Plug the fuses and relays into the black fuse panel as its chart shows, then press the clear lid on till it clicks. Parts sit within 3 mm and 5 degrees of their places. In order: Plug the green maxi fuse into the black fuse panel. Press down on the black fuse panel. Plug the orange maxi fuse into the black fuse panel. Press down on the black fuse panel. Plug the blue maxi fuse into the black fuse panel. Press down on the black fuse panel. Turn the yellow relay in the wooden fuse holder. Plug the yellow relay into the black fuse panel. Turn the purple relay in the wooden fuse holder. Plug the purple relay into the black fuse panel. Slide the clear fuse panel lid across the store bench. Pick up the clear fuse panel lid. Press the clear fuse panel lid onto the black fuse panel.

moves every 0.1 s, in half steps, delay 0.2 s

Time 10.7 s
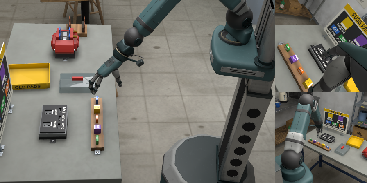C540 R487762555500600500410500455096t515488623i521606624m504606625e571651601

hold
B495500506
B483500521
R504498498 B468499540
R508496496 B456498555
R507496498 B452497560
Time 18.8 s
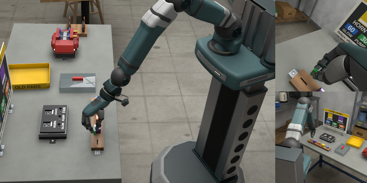C540 R473784522504599484405499469003t515537625i521556626m504556625e546666571

R404496559504510501500
R403496561503512502500
R407500559503510502500
R415506555503510502500
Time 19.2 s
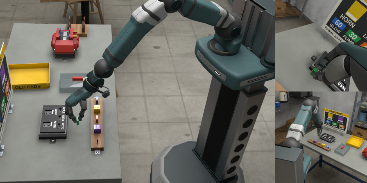C540 R457782532503599486403500476003t515537625i521556626m504556625e541671575

R440516539
R466524524502504501500
R487518510
R496508505
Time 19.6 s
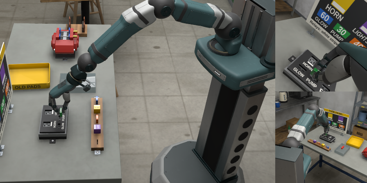C540 R439784542502599488401500483003t515537625i521556626m504556625e533682580

hold
hold
R502508501498502499500
R502518501497504500500
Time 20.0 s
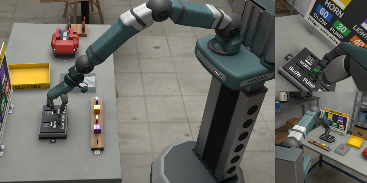C540 R438786543502599488401500483003t515537625i521556626m504556625e533683580

R502522501497504500500
R502518501
R502516501
R500514500
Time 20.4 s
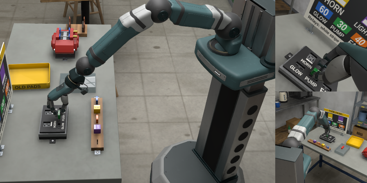C540 R439789543501599487401499485003t515537625i521556626m504556625e532684580

R500512500
hold
hold
R502510501498502499500t503524490i498483492m501492495
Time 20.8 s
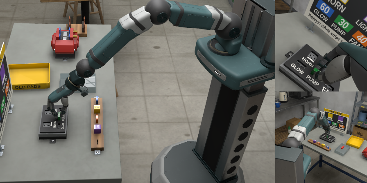C540 R439791543501599486401499485003t515537625i521556626m504555625e532686580

R502514501496506499500t505536482i498474487m501487493
R500520503494508498500t506541477i498471484m501486492
R502528504496508499500t507541476
R503538502m502486492
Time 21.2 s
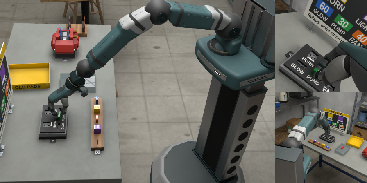C540 R439792543501599485401499487003t514537624i519555626m504555625e532686580

R506542502t507542476m503487494
R504544501
R504542501501500496500
R504530498
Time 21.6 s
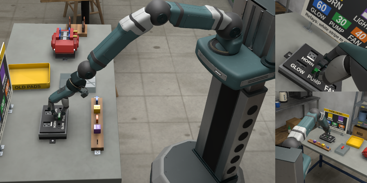C540 R439793544499598482400497491002t515538624i521555626m504555624e531688580

R504516498
R501502498
R501492498
R501492498
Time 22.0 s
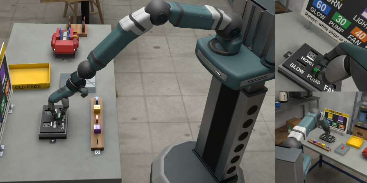C540 R439793544500598482400499491002t515538624i522555626m505555625e531687581

hold
Ri497471484m500486492
R500492497
Rt504533484i498478489m499489494
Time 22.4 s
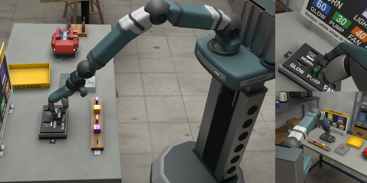C540 R439793544501598483400500491002t515538624i522555626m505556625e532686581

R501496498500500500500t501512496i499492497m498496498
R501494498t500499500i500501500m499501500
R501482498503496500500t501497500i501503500m500503500
R504466498504494501500t501496500i501505500m500505500
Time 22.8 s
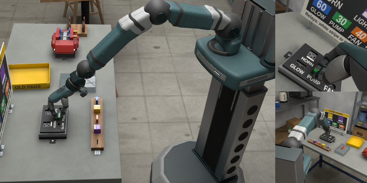C540 R439793544501598483400500491005t514536625i521556626m505556625e532686581

R523456500506490502500t501491499i500511499m500510500
R545456505509486502500t500493499i500508499m499507500
R572472506509486502500t500496500
R592492507506488502500
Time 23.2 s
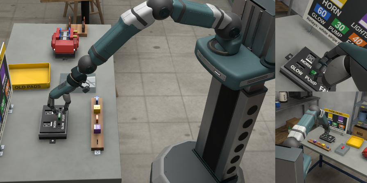C540 R443784544501599487401499484021t515529624i522565625m505565625e535677581

R606508508504490501500
R606512508504490498500i500499500
R602518507504490498500
R592522507503490500500
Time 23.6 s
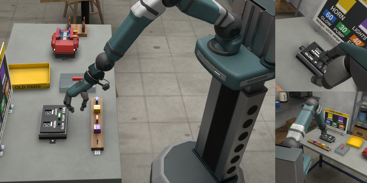C540 R463784546500600491403498476023t515528625i522566625m505565625e542665581

R566534504503492500500
R537544502
R517548501
R506538499
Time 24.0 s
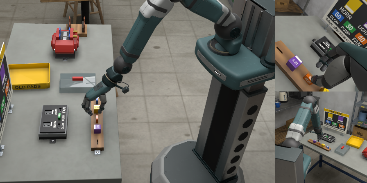C540 R477791547500600493404498471022t515528625i522565625m505565625e544663580

R501522498
hold
hold
hold
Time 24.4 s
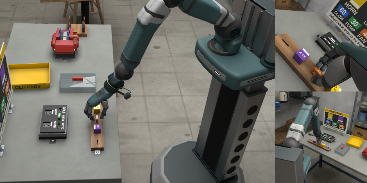C540 R478796547500600493404498471022t515528625i522565625m505565625e542666579

Rt500506500i500497501m499495500
hold
Rt500506500i500496500m500495500
Rt500505500i500493500m500495500
Rt500505500m500495500
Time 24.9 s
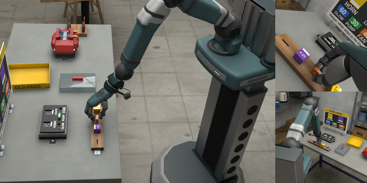C540 R478796547501600492404498471013t515533625i522562626m504561625e542666579

Rt500505500i499494500m500495500
Rt500501500i499498500m500495500
Rt500505498i499495498m500499499
Rt501512496i500491497m500498498
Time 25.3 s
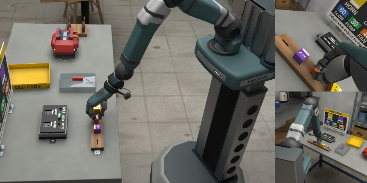C540 R478796547500600492404498471006t515536625i521557626m504556626e542666579

Rt502519493i499488495m501496497
R500490500t502520493i499487495
R500470500i499486495m500494498
R490452502
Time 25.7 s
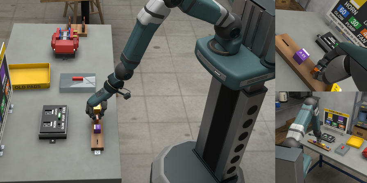C540 R478795547501600492404498471004t515537624i521556626m504556625e542666579

R475442506500502500500
R450448511500506500500m501494497
R421466516500508500500
R400482520500510500500
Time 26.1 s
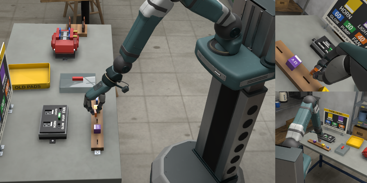C540 R473785548500600493404498473003t515537625i522556626m504556626e545660581

R389492524500510500500
R386496524500510500500
R389500527499510502500
R408510522499508502500
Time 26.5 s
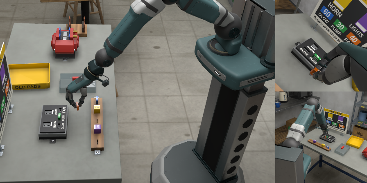C540 R454783552500600493402499479003t515537625i522556626m505556625e540666584

R441522517
R471524507499502502500
R489514504
hold
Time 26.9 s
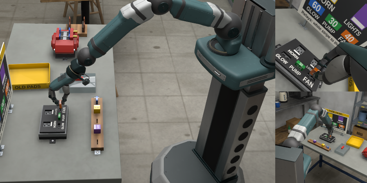C540 R438785555500600493401499483003t515537625i522556626m505556625e533678586

R502500501
hold
R502504501499502502500
R503510502496504502500
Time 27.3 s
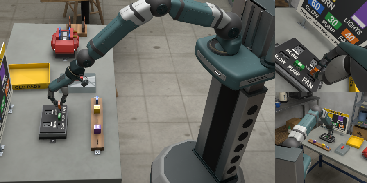C540 R437786556499600492401498484003t515537625i522556626m505556625e532680586

R505516504496506502500
R503518502496506502500
R502520501
R500520500499502502500
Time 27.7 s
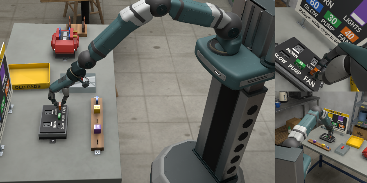C540 R438789556498599489401497487003t515537625i522556626m505556625e532681586

R500516500
R500512500
hold
hold
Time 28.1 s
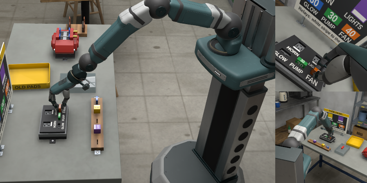C540 R438791556497599489401496488003t515537625i522556626m505556625e531683586

hold
R502518501t504529486i498480490m500490495
R503532500t506540477i497473485m500486492
R504542501i498472485
R503544502t506540477
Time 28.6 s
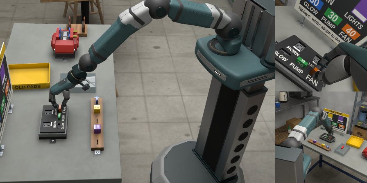C540 R438792556497599489401495488003t515538624i521556626m504556625e531683586

R505544504i498472485m503487494
hold
R503530502
R502516501
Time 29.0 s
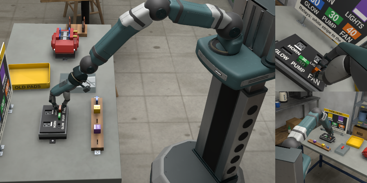C540 R438793556495599488401494488002t516539624i521555626m504555624e530685585

R500504500
R499494502
R499492502
hold
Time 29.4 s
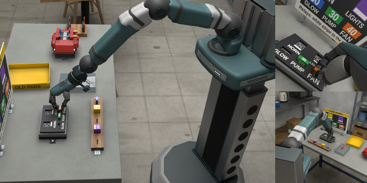C540 R438793556497599489401496488002t516539624i521556626m505556625e531684586

hold
R500496500t502522491i499485494m500493497
Rt500499500i500499500m500499500
R500480500498504499500t500498500i500502500m500502500
R503464502494508498500t500496500i499504500m500504500
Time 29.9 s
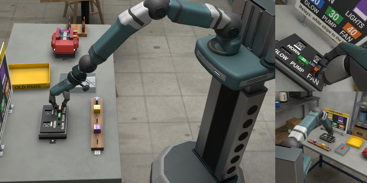C540 R438793556497599489401496488004t516537624i522556626m505556626e531683586

R520452513493512497500t500492499i500510499m500510499
R546456526491514495500i500508500m499508500
R568474539493514497500t499495500
R585494550494514498500i500501500m499501500
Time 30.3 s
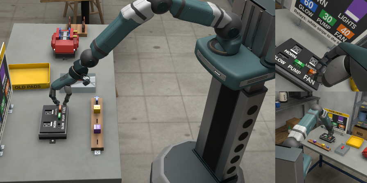C540 R440785558498599485400497495016t516532624i521563626m505563625e533678587

R596506556495512496500
R596510556497512498500
R593514554497512498500
R585520550497512498500
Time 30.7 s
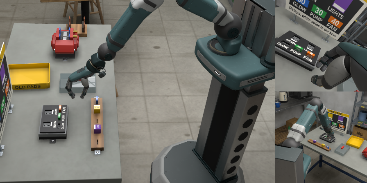C540 R460784569497598480400498505022t515528624i521565626m504566625e541662592

R565532537497508498500
R541544523498504499500
R517548511
R505540504
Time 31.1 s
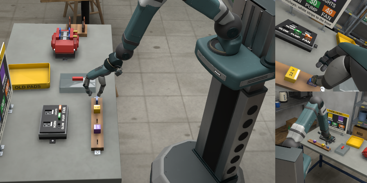C540 R474790577497598478401499511022t515528624i521565626m504566625e542660595

R500522503
R502508501
R500502500500500500500
R500500500
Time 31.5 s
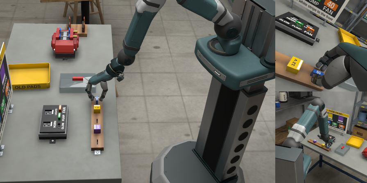C540 R475795577497598478401499512022t515528624i521565626m504566625e539664594

Rt500505500i500494500m500495500
hold
Rt500505500i500494500m500495500
Rt500504500i500494500m500495500
Rt500504500i500494500m500495500
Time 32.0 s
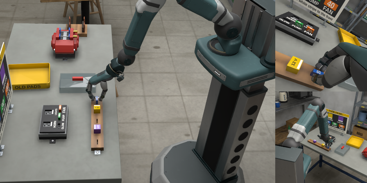C540 R475796577497598478401499512014t515532624i521560626m504561625e539664594

Rt500504500i500493499m500495500
Rt500501500i500496500m500499500
Rt501507498i499495498m500499499
Rt501515495i499492496m500497498
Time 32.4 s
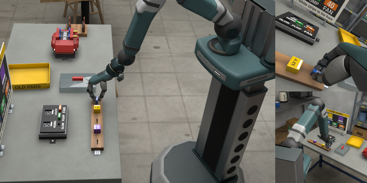C540 R475795577497598478401499512006t515534625i522555626m504557626e539664594

Rt502519493i499489495m500495497
R500498500i499489495
R500482500i499487495m500493497
R498466499
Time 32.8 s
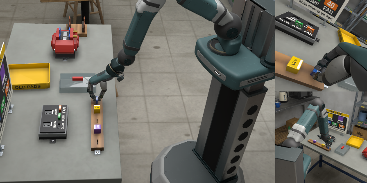C540 R475796577497598478401499512004t515537624i521555626m504557625e539664594

R493450492
R482444481500498500500
R467456458500494500500
R450472437500490500500
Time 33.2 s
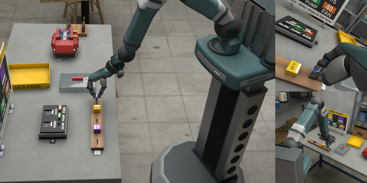C540 R474788576497598478401499511004t515536624i522554626m504556625e543658594

R439486423498488499500
R434492416498490499500
R435496415498490499500
R434498413499490502500
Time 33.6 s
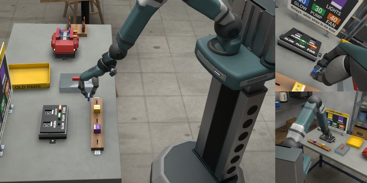C540 R463783563499597478400500505004t515536624i522554626m504556625e542661589

R434498416499490502500
R434498416499490502500
R435500418499492502500
R442508425499494502500
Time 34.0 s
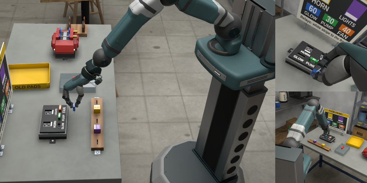C540 R451782548501597477400501498004t515536624i522554626m504556625e539669583

R460518448499496502500
R478526473499498502500
R493518489
hold
